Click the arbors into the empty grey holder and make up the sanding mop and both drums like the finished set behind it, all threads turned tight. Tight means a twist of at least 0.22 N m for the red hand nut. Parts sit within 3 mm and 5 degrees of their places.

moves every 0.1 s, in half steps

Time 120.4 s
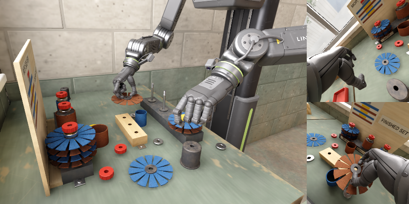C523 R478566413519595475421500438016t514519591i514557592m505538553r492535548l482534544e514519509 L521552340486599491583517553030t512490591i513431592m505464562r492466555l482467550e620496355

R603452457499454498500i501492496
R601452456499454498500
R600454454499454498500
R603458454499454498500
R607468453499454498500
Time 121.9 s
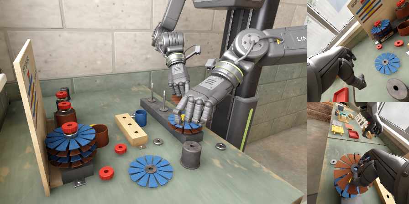C523 R529556390532595495485500401016t514519591i514557592m505538553r491536547l482535543e513519490 L521552340486599491583517553030t512490591i513431592m505464562r492466555l482467550e620496355

hold
R497504503502500499500m500500502r500499502l501499502
R494508502m500500502
R494512502500500497500
R497512503
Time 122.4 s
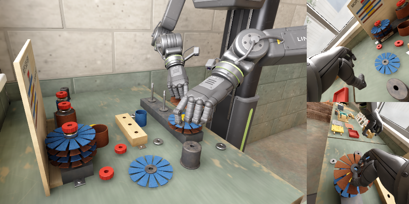C523 R528558390533594495485501401016t514519591i514558592m505537556r491535550l482534545e512519490 L521552340486599491583517553030t512490591i513431592m505464562r492466555l482467550e620496355

R500514503
R503514503
R503518503
R503522503
R501536502i501494498
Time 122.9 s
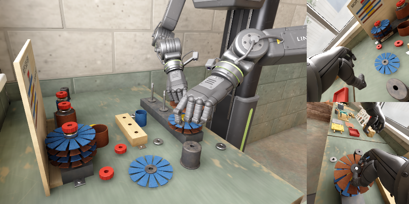C523 R528562390534594495485501401016t514519591i514558592m505537556r491535550l482534545e513519490 L521552340486599491583517553030t512490591i513431592m505464562r492466555l482467550e620496355

R501538502i501495499
R501538502
R503532503
R501524502
R501518502
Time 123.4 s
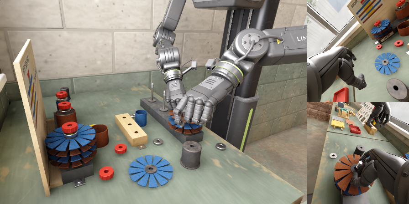C523 R528570390534594495485500401016t513519591i515558592m505537556r491535550l482534545e514520489 L521552340486599491583517553030t512490591i513431592m505464562r492466555l482467550e620496355

R501510502
Rt501503498i501494497
Rt501504498i501493497m500500499r500501499l500500499
R501500502t501505498i501492497m500500498r500501498
Rt501506498l500501498
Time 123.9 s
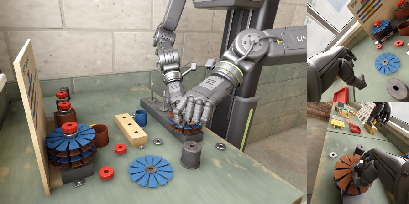C523 R528571390534594495485500401016t513519591i515558592m505537555r491536548l482534544e514520489 L521552340486599491583517553030t512490591i513431592m505464562r492466555l482467550e620496355

R501498502t501505498i501493497l500500499
R501486502t500502499i500498499m500500501r500500501l500500501
R501472504t500499500i500501500
R493456514498508504500t500498500i500502500
R488450523495514507500t500497500i500502500
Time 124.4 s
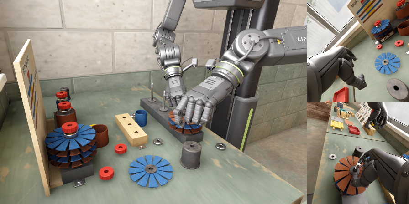C523 R528565391532594494482500402017t513518591i514559592m505537555r491536549l482534545e514520490 L521552340486599491583517553030t512490591i513431592m505464562r492466555l482467550e620496355

R487462522t499494500i499507500m500499503r500500502l500500501 Le491476471
R493482514497508503500i499507499m500499504l500500502 Le483450443
Rt500497499m500500505r500498503l500500502 Le473434428
Rm500500504r500498503l501498503 Le469434432
Rm500500503l501499503 Le467436439
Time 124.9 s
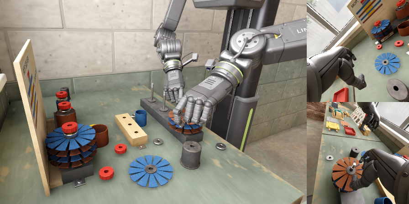C523 R526562392530595491478498403026t513513590i513566591m505537561r492534553l482533548e515520494 L521552340486599491583517553029t512490591i513431592m505464562r492466555l482467550e617487344

R501498504r500499502 Le463442447
Rr500500502 Le465448456
Rl500500501 Le466454463
Le468460469
Le470464473
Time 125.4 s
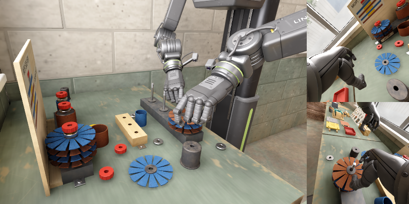C523 R526562393530595491478498403026t513513590i513566591m505537562r492534555l482533550e515520494 L521552340486598491583517553029t512490591i513431592m505464562r492466555l482467550e609475335

Le471468478
L501498502500500500500e470470481
Le472470482
R495496512497504503500 L493500511501496502500
R483488530491514508500e509502542 L477502525503492500500e464510494
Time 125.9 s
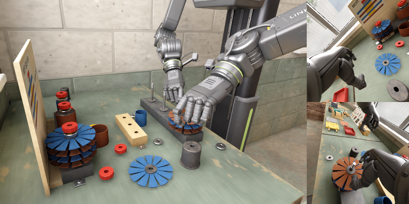C523 R526562393529595489476497403026t513513590i513566591m505537562r492534555l482533550e516520495 L520552340485598491582518554029t512490591i513431592m505464562r492466555l482467550e603469330

R472482545485524513500e522504566 L454504545507484502500e446536501
R467480551480528514500 L431504561508478504500
R467480551479530515500 L418506573511472504500
R467480551479528518500 L410508576511470504500
R466478555481530518500 L407508579511468504500
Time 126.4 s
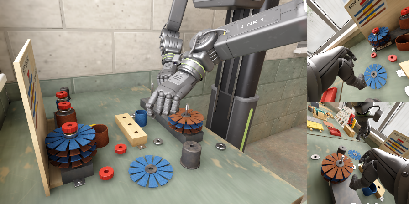C523 R518557403514595471458479412026t513513590i513566591m505537562r492534555l482533550e523520510 L503553354484599495570515570029t512490591i513431592m505464562r492466555l482467550e587481333

R463478558484530519500 L408508581511468504500e397572548
R461476559489530518500 L416506574510470505500e405560552
R463478558495528515500 L429504565510476505500e417544547
R463480555499526514500 L440504559510480505500e393490523
R463480552502526512500 L443504554508482504500e348424506
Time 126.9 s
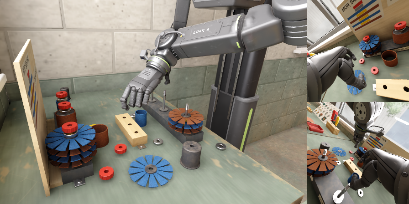C523 R510553414498593464445469423026t513513590i513566591m505537562r492534555l482533550e536518523 L488555369482598500555510583029t512490591i513431592m505464562r492466555l482467550e566493343

R455478562503532513500 L433504551507478505500e321398521
R446476572503536513500 L422504553505472503500e333416553
R446478575506536510500 L414504565508468504500e364454581
R451484568511530507500 L410502576511468504500e394486595
R457490558516526500500 L413504580512470505500e418508601
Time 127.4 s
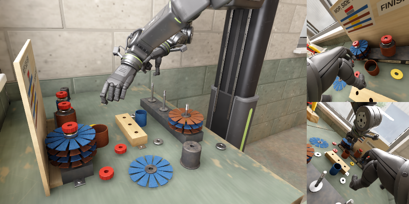C523 R498548429482594470430467437026t513513590i513566591m505537562r492534555l482533550e545515529 L470557382478598502537507593029t512490591i513431592m505464562r492466555l482467550e532478355

R462496551516524494500 L414506575512470505500e436520604
R462498545516522491500 L428506564511474504500e453520595
R464502544516522491500 L443504551508480504500
R462506545516522491500 L468502530
R462510548515524493500 L488500513
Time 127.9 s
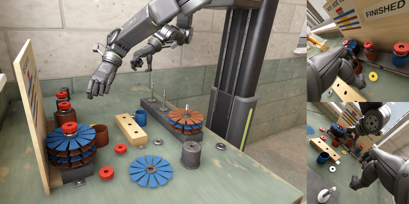C523 R488549442484598486417479448026t513513590i513566591m505537562r492534555l482533550e544515530 L454558396475597505519500598029t512490591i513431592m505464562r492466555l482467550e522482374

R463514550512524495500
R467518544507524499500
R478514532504516502500
hold
hold
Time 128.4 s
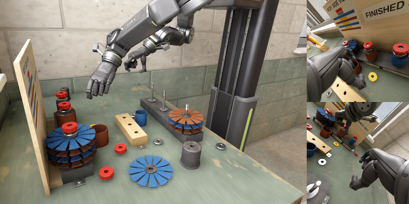C523 R482551450484598492411482458026t513513590i513566591m505537562r492534555l482533550e545515530 L454558396475597505519500598029t512490591i513431592m505464562r492466555l482467550e522482375

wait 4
R503498497 L504498499500498500500
hold
R503498497
hold
hold
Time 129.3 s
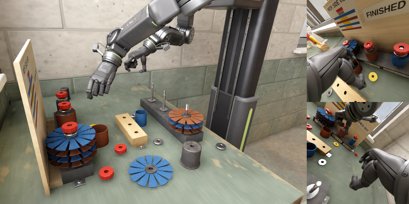C523 R482551449484598492411482458026t513513590i513566591m505537562r492534555l482533550e545515530 L454558396475597504518500598029t512490591i513431592m505464562r492466555l482467550e522482375

hold
R502504499e493506501 L502502499
R503516500e493518501 L502514499e500516497
R503532500e494536500 L502532499e500534497
R503548500e499548498 L503550500e500550500
R502560499e500554497 L503562500e501558504
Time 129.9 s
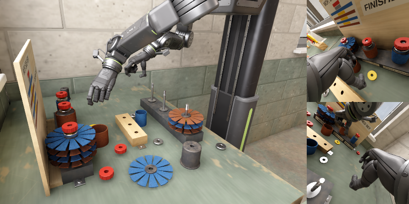C523 R482556449484598492411482458026t513513590i513566591m505537562r492534555l482533550e545520530 L454563396475597504518500598029t512490591i513431592m505464562r492466555l482467550e522487375

R502562499e500554497 L503562500e501558504
R503560500e499554498 L502558499e501556504
R503554500e499554498 L502554499e501554502
R503544500e497554500 L503544500e500550497
R502528499e496544498 L503528500e499536493
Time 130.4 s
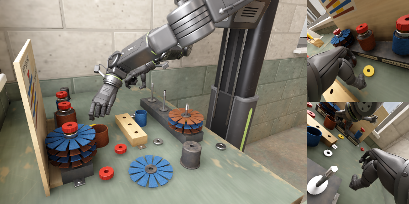C523 R482570449484598492411482458026t513513590i513566591m505537562r492534555l482533550e545532530 L454577396475597504518500598029t512490591i513431592m505464562r492466555l482467550e522500375

Re496526498
hold
R503500500
L503500500
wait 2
L497510503501502502500
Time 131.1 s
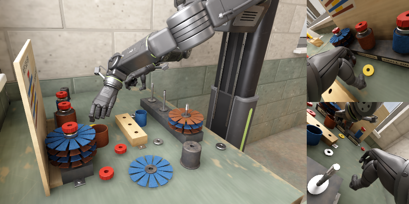C523 R482571449484598492411482458026t513513590i513566591m505537562r492534555l482533550e545535530 L454578396475597504518500598029t512490591i513431592m505464562r492466555l482467550e522502375

L493524504
L485540505
L483548504
L484544503
L490536503e507530542
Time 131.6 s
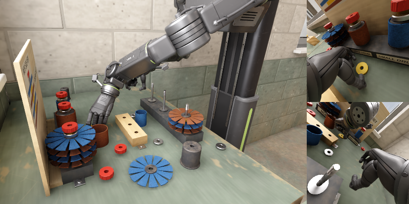C523 R482571449484598492411482458026t513513590i513566591m505537562r492534555l482533550e545535530 L451586397475597505519500598029t512490591i513431592m505464562r492466555l482467550e522507382

L496526501e509526529
L500518500e510520521
hold
hold
hold
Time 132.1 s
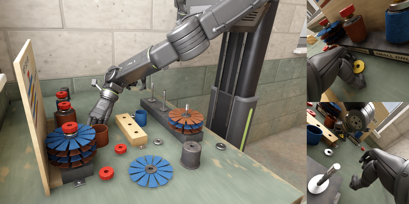C523 R482571449484598492411482458026t513513590i513566591m505537562r492534555l482533550e544535530 L450590397474597505519500598029t513489591i513431592m505464562r492466555l482467550e523510386

hold
Lt501494500i500505500
hold
Li500505500
Li501505500
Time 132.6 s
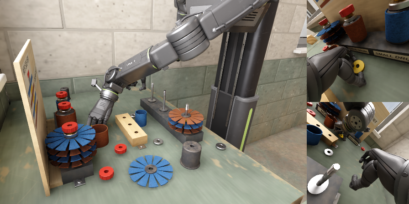C523 R482571449484598492411482458026t513513590i513566591m505537562r492534555l482533550e544535530 L450590397474596505519500598023t514485591i513436591m505464562r492466555l482467550e523510386

Li501505500
Lt499501500i500503500
Lt499500500
Lt499497500i500504499m500500498r500500498l500500498
Lt500494499i501505498m500500497l501500498
Lr500500497
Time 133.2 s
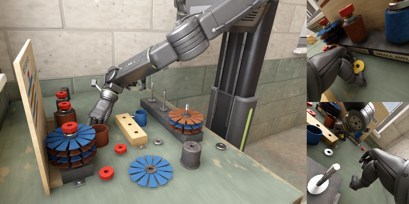C523 R482571449484598492411482458026t513513590i513566591m505537562r492534555l482533550e544535530 L450590397474597505519500598020t514485590i514439591m505464560r492466554l482467549e523510386

L504498499t500493499i501507498m500500497l501500498
L503490497m500500497r500500498
L502486499r500500498l500500498e504502492
L502488499t500495499i501505499m500500497r500500498l500500498
Lt500497499i500503499r500500498
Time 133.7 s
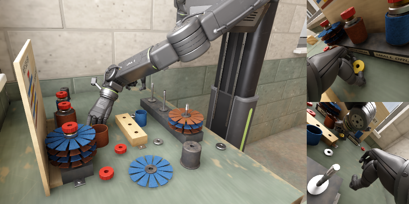C523 R482571449484598492411482458026t513513590i513566591m505537562r492534555l482533550e544535530 L450589397474597505519500598020t514484591i514439591m505464556r492466551l483467546e524510385

Lm500499499r500499498l500499499
L503498500t500498499
Lr499499500
R503494500 L503494500
R503482500e497484500 L502482499e498482501
R503466500e497466500 L502464499e498466501
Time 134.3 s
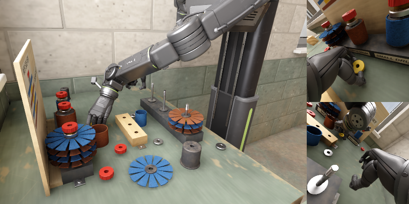C523 R482570449484598492411482458026t513513590i513566591m505537562r492534555l482533550e544534530 L450587397474597505519500598020t514483590i514438591m505463555r491465550l482466545e524510384

R503448497e497454497 L503446500e500450500
R503438500e497450497 L504436502e500446494
R503438500e497450497 L503438500e499446496
R502446499e497450500 L502446499e500448500
R502450499e497450497 L502450499e500450503
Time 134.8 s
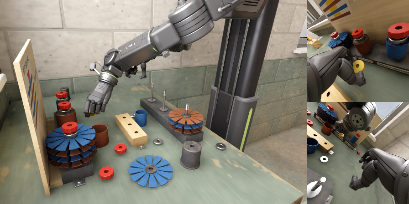C523 R482557449484598492411482458026t513513590i513566591m505537562r492534555l482533550e544523530 L450574397474596505519500598020t514483590i514438591m505463555r491465550l482466545e524498383

R502454499e499450498 L503454500e500452506
R503462500e500452497 L503464500e501456510
Re502468499 L503480500e501472510
L503492500
hold
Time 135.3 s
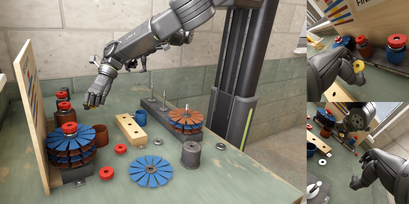C523 R482551449484598492411482458026t513513590i513566591m505537562r492534555l482533550e545515530 L450569397474597505519500598020t514483590i514438591m505463555r491465550l482466545e524490385

hold
hold
hold
L514476498500508500500
L531458497500518500500
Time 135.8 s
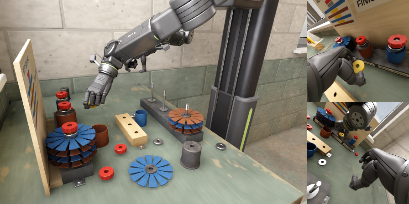C523 R482551449484598492411482458026t513513590i513566591m505537562r492534555l482533550e545515530 L451567397474597506522500598020t514483590i514438591m505463555r491465550l482466545e524490383

L564458492500530500500i500505499m500500501
L600472488500540500500t501497499i501506499
L625484486500544500500t500496499m500500499r500499499l500499499e567482378
L634488488502546499500t500495499i501507498r500499498e570478388
L636490490502546499500m500500498e572474399
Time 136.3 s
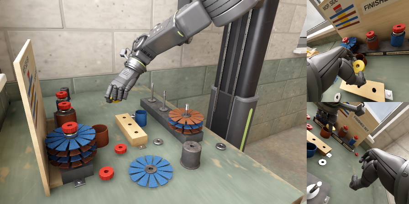C523 R482551449484598492411482458026t513513590i513566591m505537562r492534555l482533550e545515530 L473561394477596513550501587020t514483590i514439592m505463555r491465548l482465544e535486358

L634490491500546497500t500494499i501508498l500500499e577474411
L634490491500546497500m500499499r500499499e580472419
L633490489502546499500m500499499e582470427
L633492489502546499500e588470433
L634492491502546499500e603476439
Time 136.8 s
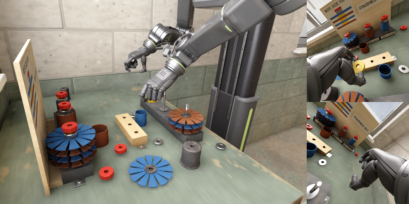C523 R482551449484598492411482458026t513513590i513566591m505537562r492534555l482533550e544515530 L502559392483597520577500564020t514484591i514439592m505462553r491464547l482465543e553480340

L634492491502546499500e628486446
L630492492502544499500e636486456
L611492492500538500500e625482467
L588492496500530500500e601482480
L554496499500518500500e565488490
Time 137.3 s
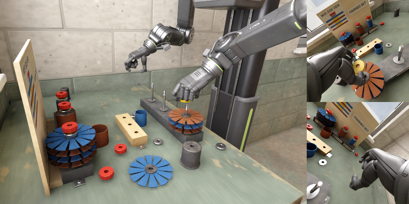C523 R482551449484598492411482458026t513513590i513566591m505537562r492534555l482533550e544515530 L527557390490597524592500539020t514484591i514439592m505462553r491464547l482465543e579476331

hold
Lt500496498i501505498
Lt500498499i500503499m500501501
Lm500501502r500501501l501500501
Lr500501502
Lm500500502
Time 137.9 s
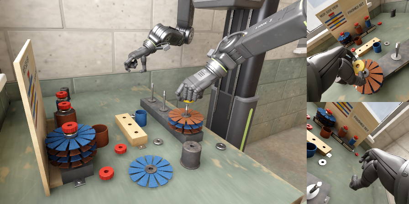C523 R482551449484598492411482458026t513513590i513566591m505537562r492534555l482533550e544515530 L529557390490597524593500538020t514483591i514438592m505463555r492465549l482465544e583476330

hold
hold
L500500503
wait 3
L501504504
L501508504501502502500
L501512504
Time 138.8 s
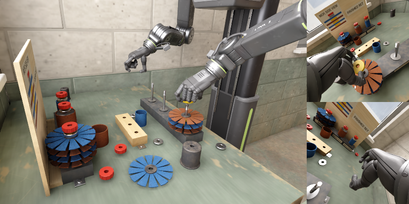C523 R482551449484598492411482458026t513513590i513566591m505537562r492534555l482533550e544515530 L529558391490596525593500537020t514484591i514438592m505463556r492465549l482465544e583477331

L501512502
L501514502
L501514502
L501516502
L501518502
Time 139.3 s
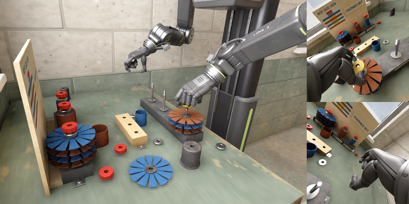C523 R482551449484598492411482458026t513513590i513566591m505537562r492534555l482533550e544515530 L529562391490596525593500537020t514484591i514438592m505463556r492465549l482465544e582478331

L501526502
L501530502
L501530502
L501526502
L503520503
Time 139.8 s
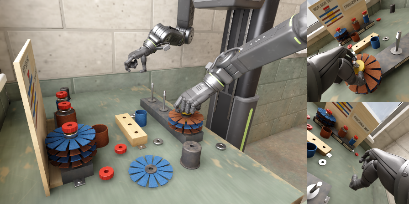C523 R482551449484598492411482458026t513513590i513566591m505537562r492534555l482533550e544515530 L529568391490596525593500537020t514484591i514438592m505463556r492465549l482465544e581482333

L501514502
L501508502
hold
hold
hold
L501486502l500500501e496490495
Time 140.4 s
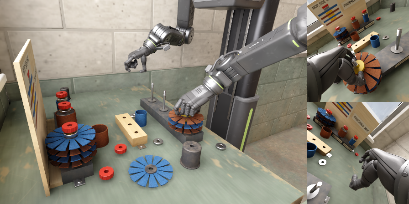C523 R482551449484598492411482458026t513513590i513566591m505537562r492534555l482533550e544515530 L529570391490596525593500537020t514484591i514438592m505463556r492465549l482465544e581483334

L499472498500498500500t500499500i500501500l500500501
L491460484500494500500t500501500i500499500l500500499
L482458463501490502500t500502500i500499500l500500499
L464470430501486502500t500501499i500497500
L447486403503480503500t500501499i500497500e511460482
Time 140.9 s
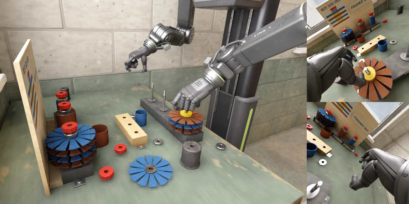C523 R483551449484598492411482458026t513513590i513566591m505537562r492534555l482533550e544515530 L525563383488596525590500543024t514486591i514436592m505463556r492465549l482465544e583477331

L441502390504476502500t498504500i499494500m500501503r500500502l501501502e502468487
L439512389503476503500m500501504l500501503e495478491
L442522389503476503500t499502500m500500505e487492498
L446532394501476502500r500500502l500500503
L449544397501474502500m500500502
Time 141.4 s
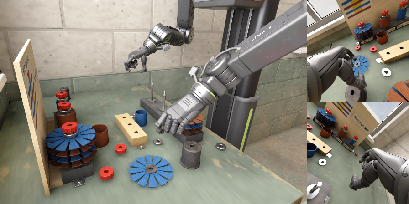C523 R482551449484598492411482458026t513513590i513566591m505537562r492534555l482533550e544515530 L511567358482595525581500559030t513490591i513431592m505463561r492465552l482466548e582473329

L451552405501476502500m500500501r500500502
L460554422503478503500m500500501l500500501
L469546439501482502500r500500501
L484530466
L494512487r500501501
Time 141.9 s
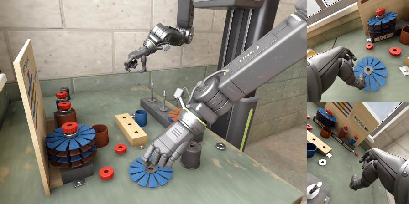C523 R482551449484598492411482458026t513513590i513566591m505537562r492534555l482533550e544515530 L503577343478594524573499569030t513490591i513431592m505463562r492465554l482466549e576479332

hold
hold
Lr500501501
L500500503t500497500i500502500l501501501
L496510508i500501500e488506505
L492522512t500495499i500503499m500500499r500500499l501500500e481516511
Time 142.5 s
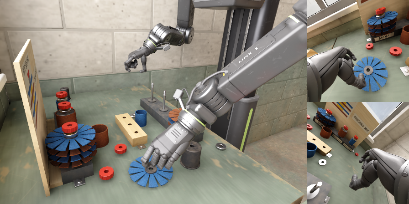C523 R482551449484598492411482458026t513513590i513566591m505537562r492534555l482533550e544515530 L503578343478595524572500569028t513488591i513432592m505463562r492466555l482467550e575480333

L487534516t500499499i500501499m500501500r500499500e476528518
L486542520t500498499i500504499m500500499r500500499e475536524
L486540517t500501500i500502500m500500501r500500501l500500501e478534524
L490532513t500499500i500502500m500499500r500501500l500501500e483528520
L496522508t501501500i500500501m500500501r500500501l500500501e489518515
